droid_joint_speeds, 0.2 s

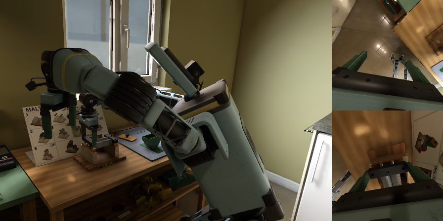R joints 130 1 -98 51 -78 89 -8, 628 -14 133, 0 0 -100, 84 -54 0, 100. L joints -1 135 47 86 126 -96 28, 506 351 338, 0 0 -100, 0 -100 0, 110. Torso joints 345. Base. Camera 32 978 627, 20 -94 -28, -97 -23 7

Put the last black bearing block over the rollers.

[-0.09, 0.02, -0.03, 0.04, -0.05, -0.09, 0.02, 0.16, 0.00, 0.00, 0.00, 0.00, 0.00, 0.00, 0.00, 0.00, 0.000, 0.000, 0.000, 0.00]
